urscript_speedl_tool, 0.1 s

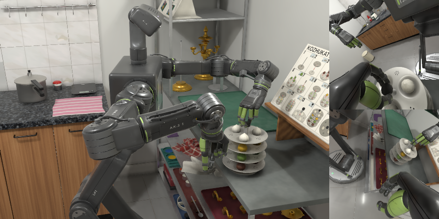R 121 578 974, -9 97 -21, 33 23 91, 18, tips 15 31 124, 23 63 126, 6 63 125, -10 40 66, -21 39 60. L 315 593 1327, -2 100 -3, 69 4 73, 24, tips 16 -24 124, 24 -63 126, 7 -64 125, -10 -43 56, -22 -42 51. Base. Camera 800, 0 37 93, 100 1 0

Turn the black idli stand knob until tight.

speedl(in_tool([0.000, 0.000, 0.000, 0.00, 0.00, 0.00]), a=5) # right
rq_move(209) # right
set_thumb([0.000, 0.000, 0.000]) # right
set_index([0.000, 0.000, 0.000]) # right
set_middle([0.000, 0.000, 0.000]) # right
set_ring([0.000, 0.000, 0.000]) # right
set_little([0.000, 0.000, 0.000]) # right
speedl(in_tool([0.004, 0.000, -0.001, 0.00, 0.00, 0.00]), a=5) # left
rq_move(230) # left
set_thumb([0.000, 0.000, 0.000]) # left
set_index([0.000, 0.000, 0.000]) # left
set_middle([0.000, 0.000, 0.000]) # left
set_ring([0.000, 0.000, 0.000]) # left
set_little([0.000, 0.000, 0.000]) # left
set_base([0.000, 0.000, 0.00])
